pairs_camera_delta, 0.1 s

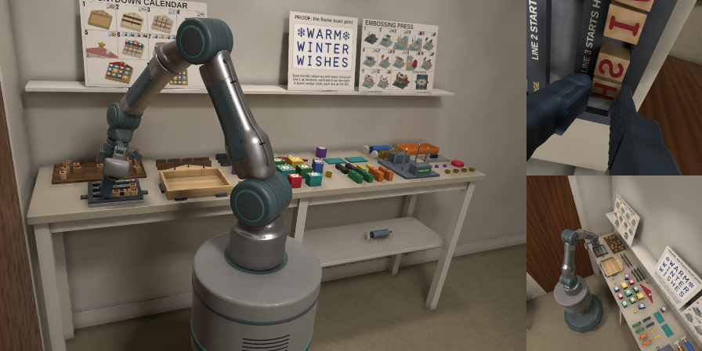R -490 52 1247, -32 91 26, 36 37 -86, 23. Base. Camera 609, 9 -92 -38

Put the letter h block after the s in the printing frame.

position x=+6 y=+1 z=+3 grip=-4 | base forward=+0 left=+0 turn_left=+0.0
